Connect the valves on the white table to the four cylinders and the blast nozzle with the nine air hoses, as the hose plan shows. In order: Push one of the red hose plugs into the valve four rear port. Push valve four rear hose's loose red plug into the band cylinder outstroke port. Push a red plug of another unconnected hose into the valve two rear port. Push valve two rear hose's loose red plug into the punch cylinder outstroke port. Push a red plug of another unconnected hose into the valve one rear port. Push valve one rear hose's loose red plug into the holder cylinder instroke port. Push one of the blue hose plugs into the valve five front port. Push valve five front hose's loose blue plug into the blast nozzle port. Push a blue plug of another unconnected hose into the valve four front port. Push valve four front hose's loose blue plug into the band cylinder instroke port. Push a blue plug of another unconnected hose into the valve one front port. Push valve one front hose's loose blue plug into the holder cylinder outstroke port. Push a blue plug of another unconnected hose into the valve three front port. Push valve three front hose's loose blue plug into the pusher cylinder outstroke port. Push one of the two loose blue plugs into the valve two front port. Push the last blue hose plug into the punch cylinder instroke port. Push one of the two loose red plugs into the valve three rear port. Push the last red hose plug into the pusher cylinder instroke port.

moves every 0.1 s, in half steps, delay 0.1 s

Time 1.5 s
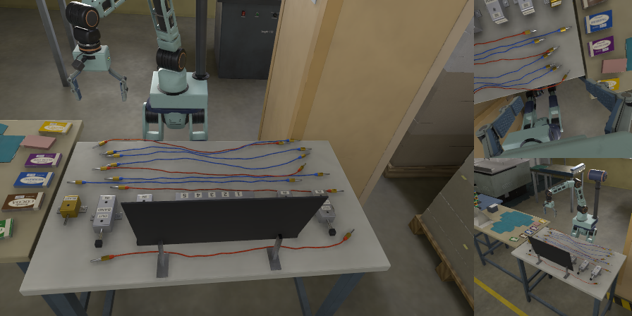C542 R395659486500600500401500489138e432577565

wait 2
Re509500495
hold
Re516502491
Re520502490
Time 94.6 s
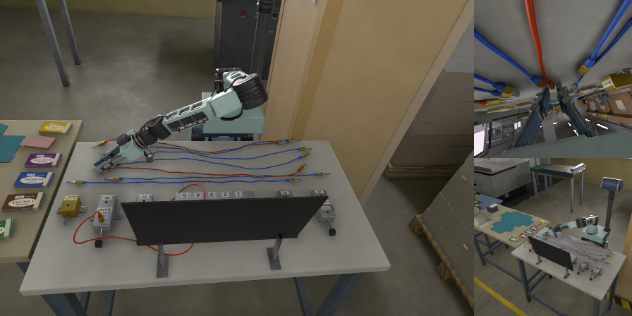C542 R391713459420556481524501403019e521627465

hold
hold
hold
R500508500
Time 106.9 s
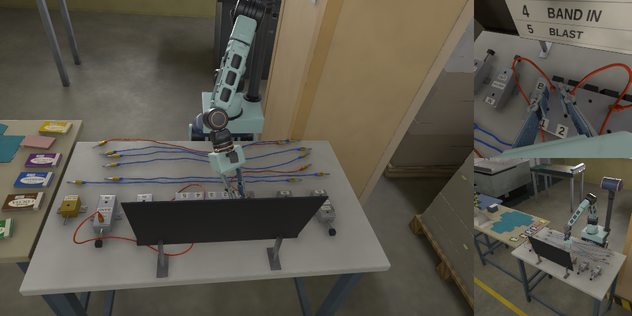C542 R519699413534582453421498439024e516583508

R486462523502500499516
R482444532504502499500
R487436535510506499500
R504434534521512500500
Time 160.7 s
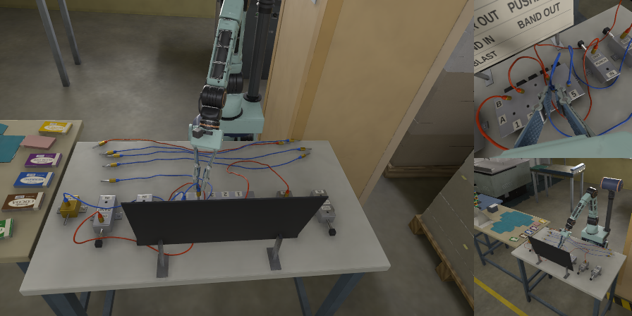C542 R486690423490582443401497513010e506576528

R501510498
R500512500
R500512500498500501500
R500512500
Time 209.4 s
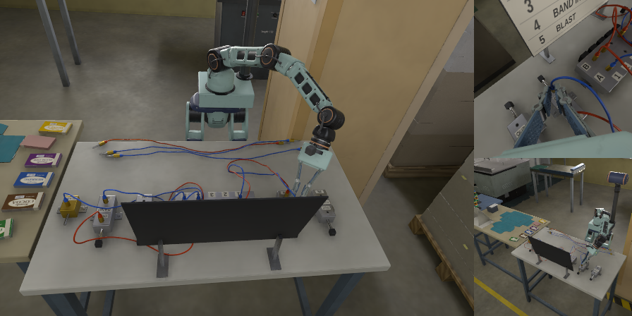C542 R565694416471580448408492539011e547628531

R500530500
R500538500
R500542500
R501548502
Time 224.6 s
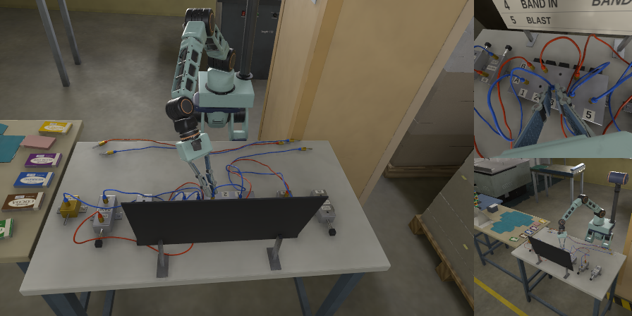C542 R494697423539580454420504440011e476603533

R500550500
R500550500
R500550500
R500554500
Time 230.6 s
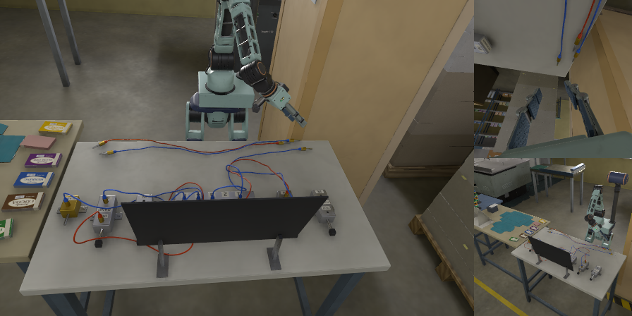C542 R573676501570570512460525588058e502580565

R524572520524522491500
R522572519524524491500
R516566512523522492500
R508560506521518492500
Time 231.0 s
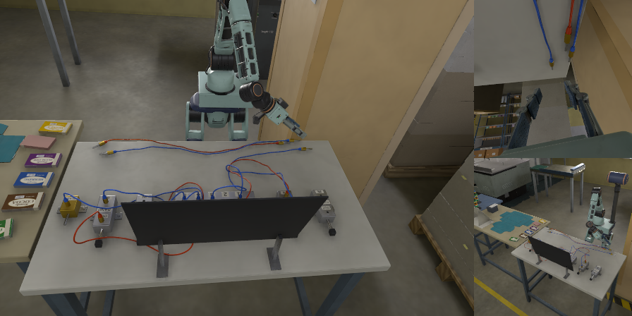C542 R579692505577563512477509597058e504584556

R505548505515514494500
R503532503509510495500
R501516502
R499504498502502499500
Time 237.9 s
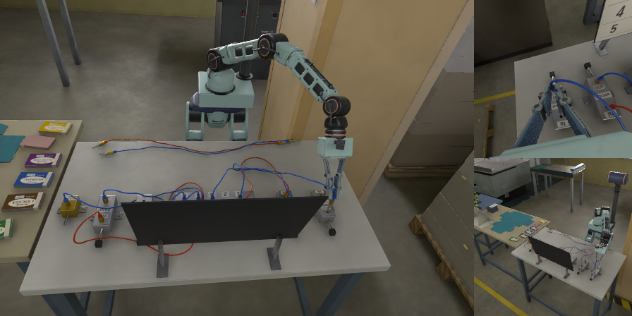C542 R595689420507581442401499487010e543618534

R501510496
R499510496
R499510498
R500512500
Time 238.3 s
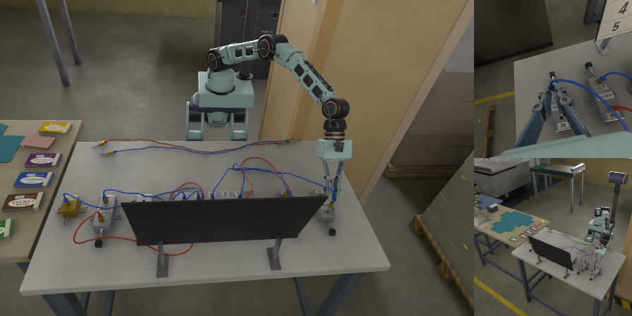C542 R595691420507581442401500487010e543619534

R500512500
R500514500500502500500
R500516500
R500520500
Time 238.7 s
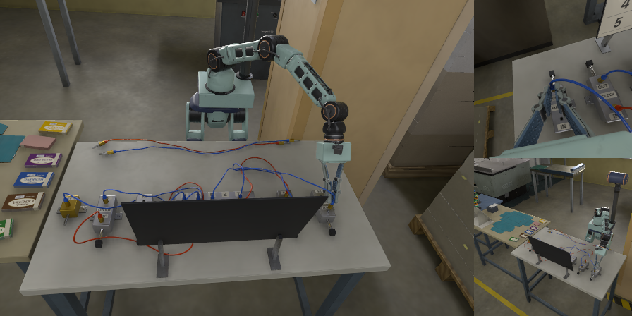C542 R595694420507581442401500488010e544620533

R500522500
R500528500
R500536500
R500536500
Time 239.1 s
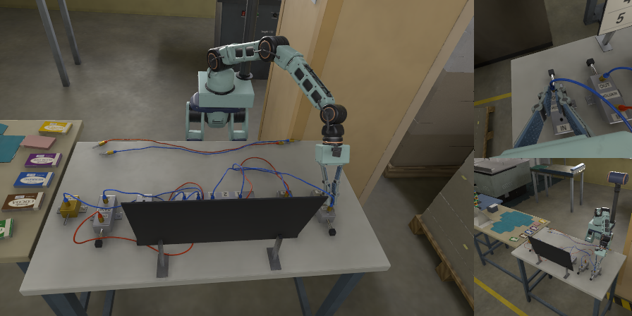C542 R595696420507581441401500488010e544621533

R499542502504500501500
R499552502
R499560502
R499566502
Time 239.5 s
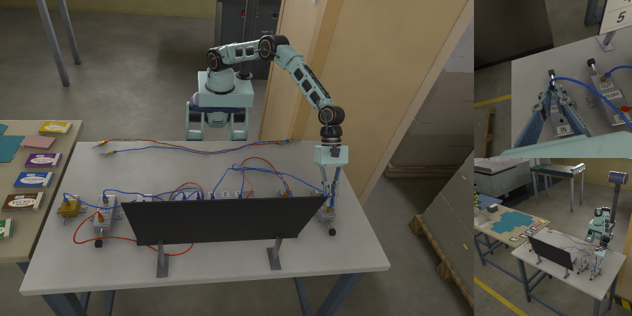C542 R595697420508579439401501487010e545621534

R501566502
R501566502
R501572502
R501576502
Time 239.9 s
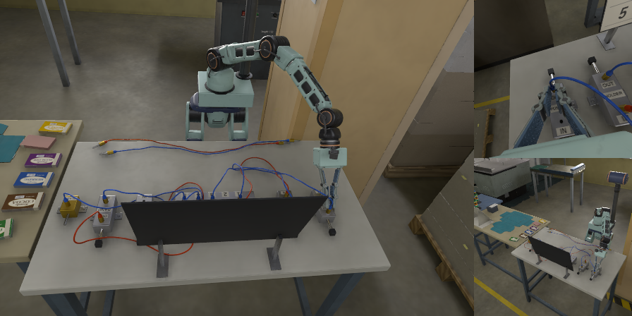C542 R595700420509578438401501488011e546621534

R501576502
R501570502
R501546502
R501522502
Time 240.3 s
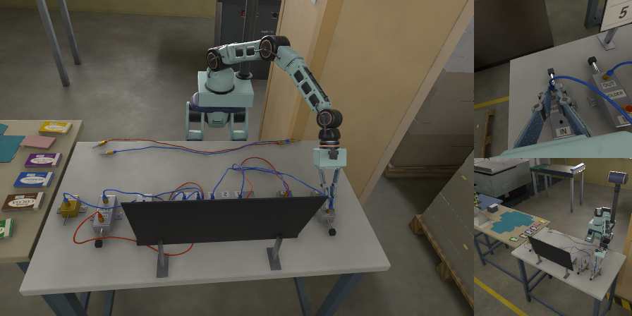C542 R595700420509578437401501488010e546622534

R501506502
R501494502
R501492502
hold
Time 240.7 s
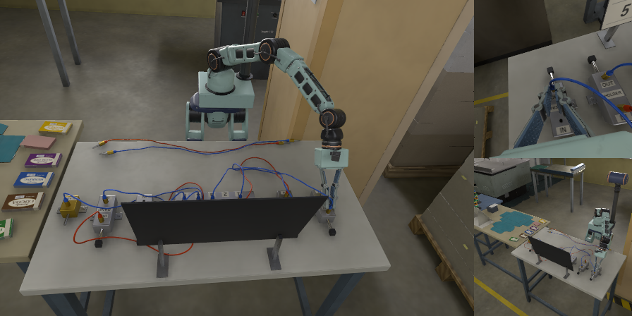C542 R595700420507581442401500488010e545622533

hold
R499498502
hold
hold
hold
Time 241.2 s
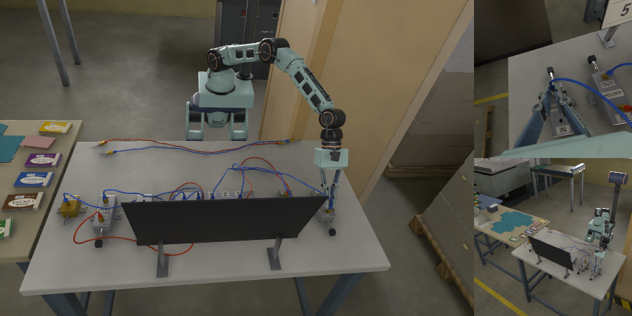C542 R595700420507581442401500488010e544622533

R500500500
hold
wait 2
R500500500500500500513
hold
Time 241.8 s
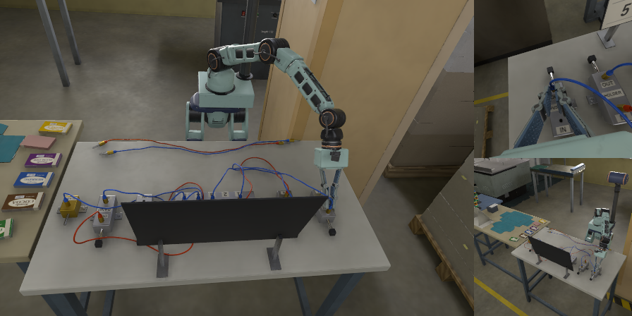C542 R595700420507581442401500488010e544622533

hold
hold
R499496504
R498480513
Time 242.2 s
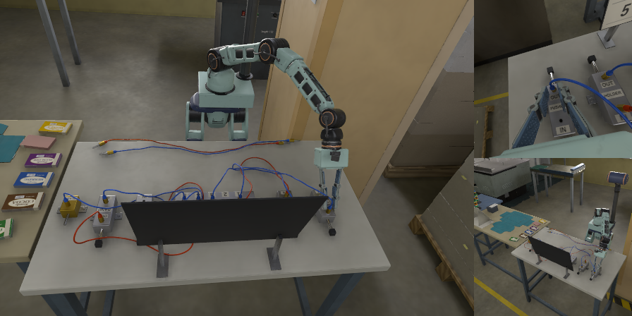C542 R595700420507581442401500488024e544622533

R496458524
R496442537501502498500
R494434545507506496516
R491432548514512492500
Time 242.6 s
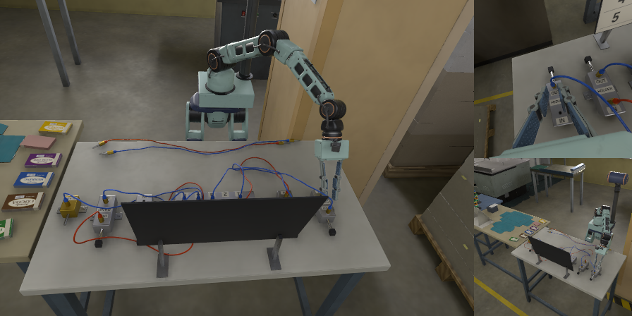C542 R594694423508581442401501488024e543614537

R488434547519516486500
R487440543522520483500
R488446539526522482500
R489456543526522480500
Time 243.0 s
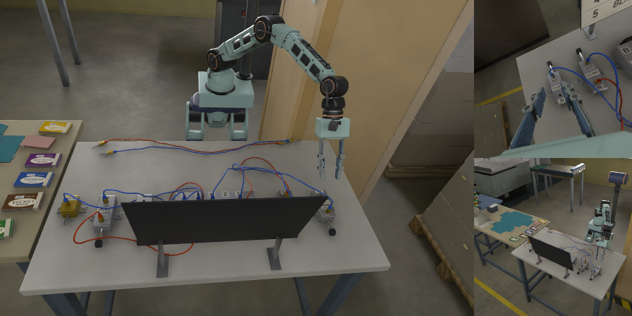C542 R592679434509586450400510498040e538605542

R486464548524522481500
R483476559524520483500
R481490566524520483500
R479496571526522482500
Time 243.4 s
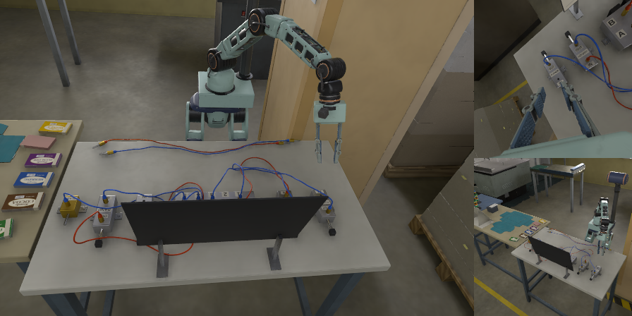C542 R589670445516592465405524519040e532600544

R478498575526522482500
R478500575524520483500
R480500574524520483500
R480500574524520483500
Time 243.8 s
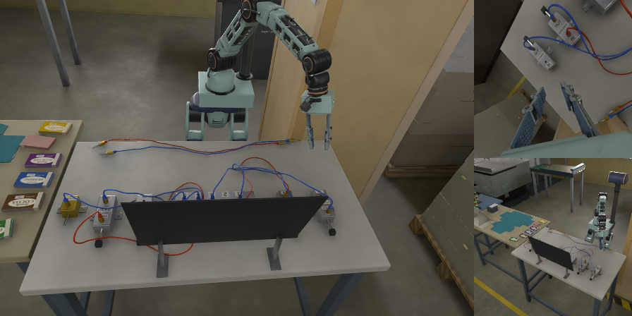C542 R585669461525595479414531539040e523591552

R480500574524520483500
R478500575526522482500
R478498575526522482500
R480500574524520483500
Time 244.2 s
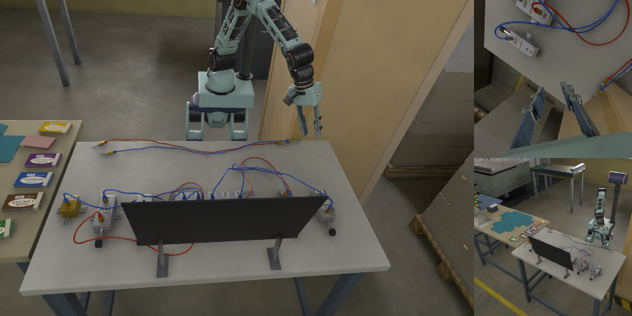C542 R580669478535593490426534558040e515584560

R480500574524520483500
R479498573524520483500
R479500573524520483500
R480504570524520483500
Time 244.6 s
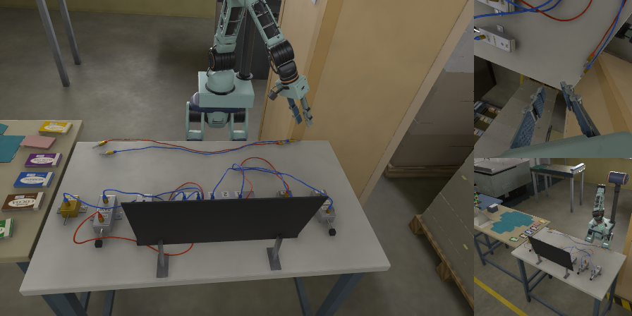C542 R576669494548588499442532575040e508579570

R481512566524520483518
R484528554524520483500
R487544543524520483500
R490558536524520481500
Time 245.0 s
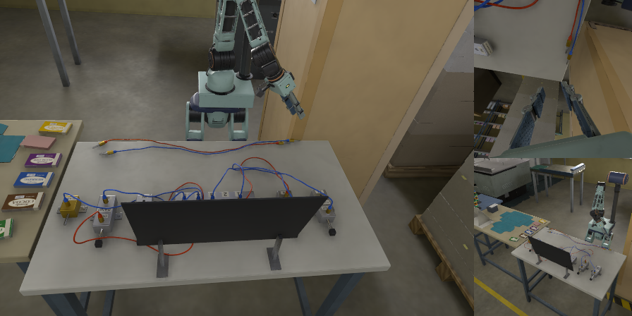C542 R572672509560580505459525588046e503576578

R490566532524520481500
R492570529524520483500
R493572527524520483500
R493566521520518484500
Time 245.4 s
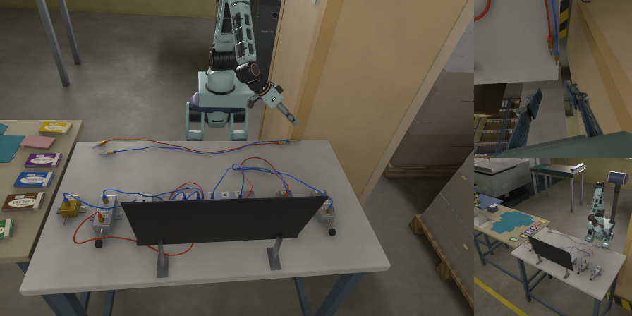C542 R570686516572569508476513596058e503577573

R496560514519516486500
R498550507516514489500
R499536502510510493500
R499516502
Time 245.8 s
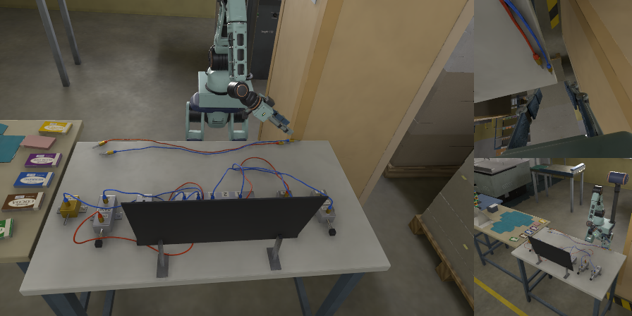C542 R569699520580559508490501599058e504582560

R501504502
hold
hold
R506506500500500500470
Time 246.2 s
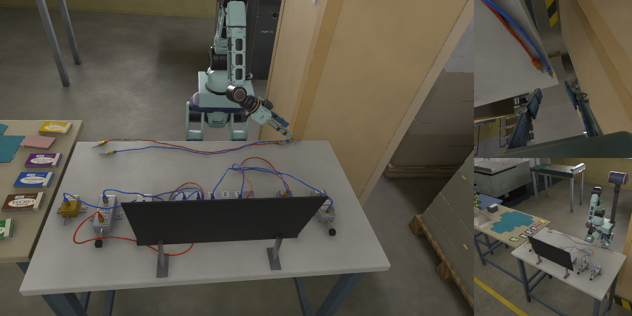C542 R569701520581558507492499600058e504583557

R515514502
R521520502500498500500
R525522501
R525524499500498500500
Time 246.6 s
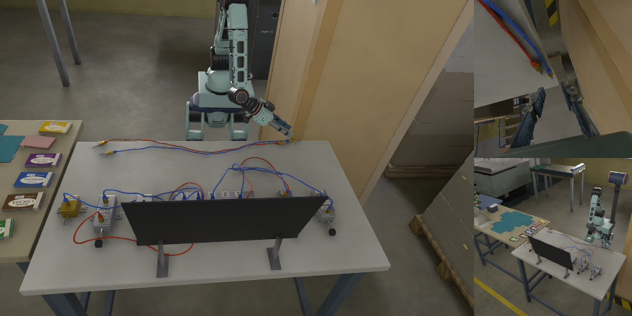C542 R572703520581558508491499600033e505585554

R523526500
R517530501
R509530502
R502526499
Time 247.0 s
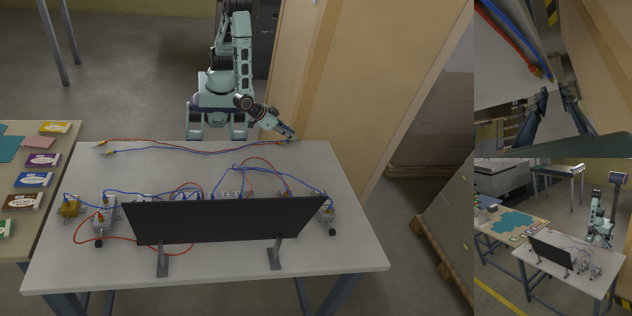C542 R577709520581558509490499599028e508589549

R499520498
R500514500
R500508500
hold
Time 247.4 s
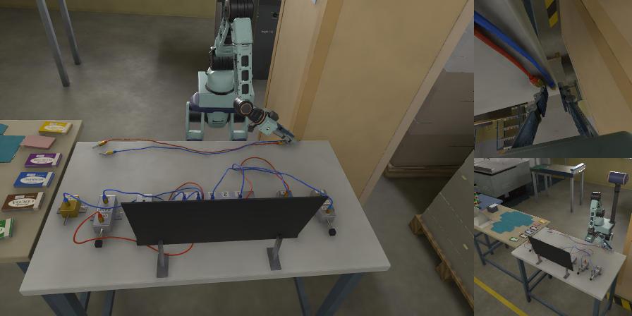C542 R577714520581558509490499599027e509591544

hold
R500504500500500500472
hold
R500502500501500502500
hold
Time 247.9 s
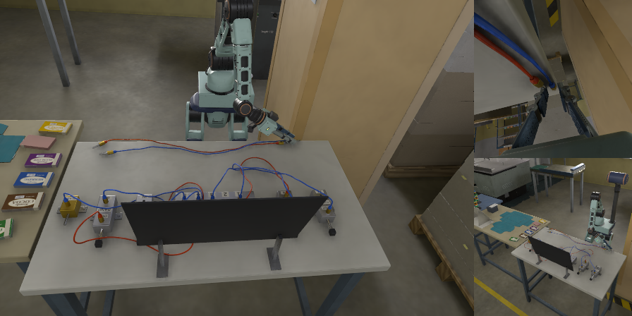C542 R577714520582557508490500599023e509592544

hold
R501502502
hold
hold
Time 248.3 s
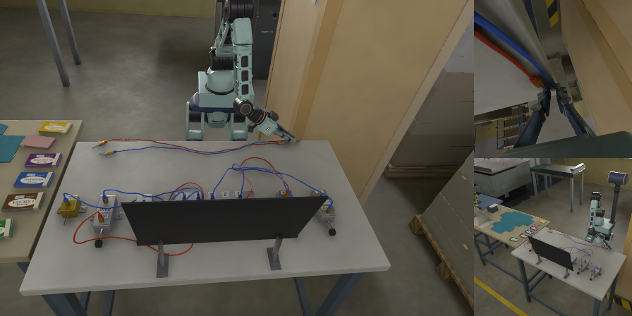C542 R577714520581558508490500599014e509591544

R498492501
R496480499
R495466495
R495460491
R497466476
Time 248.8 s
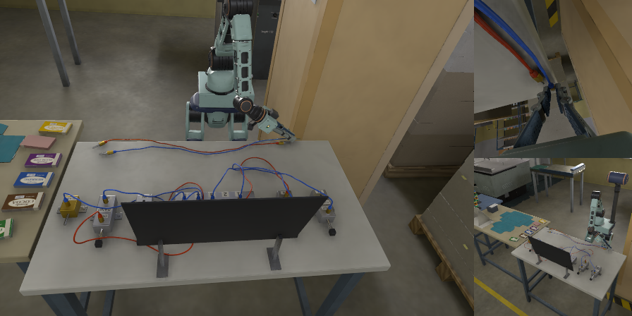C542 R576710520581558509490499599014e508589548

R501478458
R504496449
R507512450
R507528467
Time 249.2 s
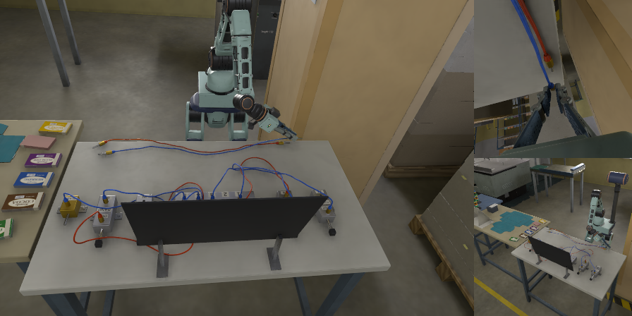C542 R576705512581558509490499599014e507588548

R505536482
R504532493
R503524497500500500510
R502514499
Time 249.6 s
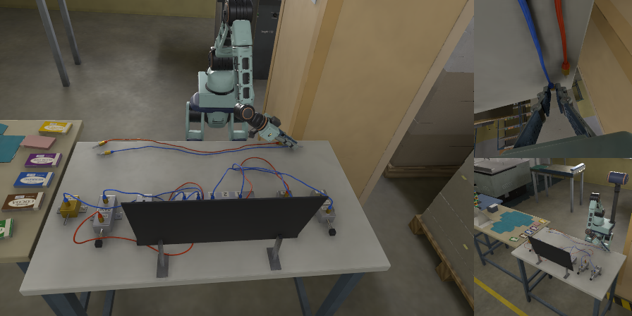C542 R578712507581558509490499599014e509594541

hold
hold
R500498500
R500488500
